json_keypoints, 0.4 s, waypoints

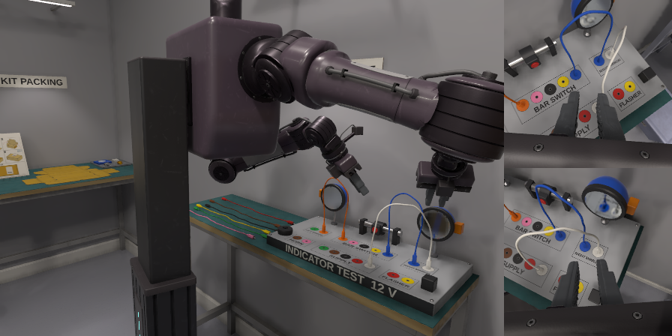R 515 -245 1060, 45 42 -79, 68 -73 -1, 20. L 447 -67 1055, 57 -24 -78, -39 -92 0, 20. Base. Camera -299 -758 1316, 48 85 -21, 87 -49 1
{"right": {"points": [461.0, -296.0, 1154.7, 501.4, -230.5, 1060.5, 528.3, -259.5, 1060.2]}, "left": {"points": [378.2, -37.8, 1149.6, 439.1, -85.0, 1055.4, 454.5, -48.5, 1055.5]}, "base": [0.0, 0.0, 0.000]}

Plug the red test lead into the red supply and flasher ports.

{"right": {"points": [451.0, -291.5, 1163.2, 493.5, -227.6, 1068.9, 519.7, -257.3, 1068.8]}, "left": {"points": [402.3, -32.2, 1161.5, 463.5, -78.7, 1067.3, 478.7, -42.2, 1067.5]}, "base": [0.0, 0.1, 0.000]}
